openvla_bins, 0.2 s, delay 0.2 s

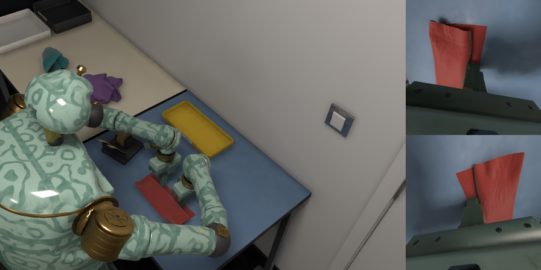R -72 244 1500, -25 69 68, -75 31 -59, 0. L -148 177 1554, -13 82 57, 74 -30 60, 0. Base. Camera 1282, 5 -68 -73

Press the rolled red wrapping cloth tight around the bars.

127 129 129 128 128 128 1 128 130 129 128 128 128 1 128 128 128
